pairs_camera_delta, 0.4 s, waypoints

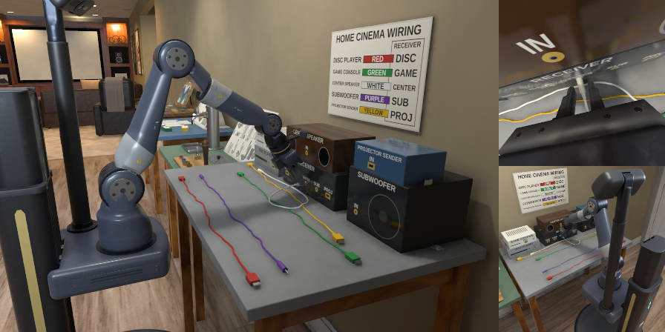R 163 45 1205, 48 78 41, 37 24 -90, 25. Base. Camera 420, -1 -96 -26

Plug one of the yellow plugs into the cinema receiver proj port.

position x=-60 y=-35 z=+8 grip=-3
